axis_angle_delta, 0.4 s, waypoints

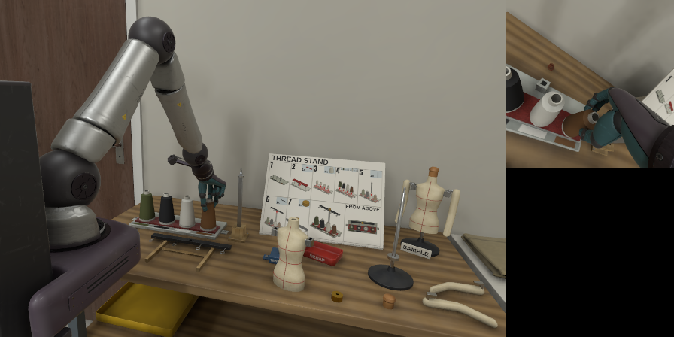R 592 -71 102, 0 -1 -100, 99 -12 0, 33, tips 15 22 124, 24 69 125, 6 70 125, -10 43 56, -22 42 50. Base. Camera -409 -461 507, 94 23 -24, 24 -97 5

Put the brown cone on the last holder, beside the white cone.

position: 0.0 0.1 0.1; gripper: 3.7; thumb: 0.0 -0.4 0.0; index: 0.0 0.3 0.0; middle: 0.0 0.3 0.0; ring: 0.0 0.0 0.0; little: 0.0 0.0 0.0
base: 0.0 0.0 0.0
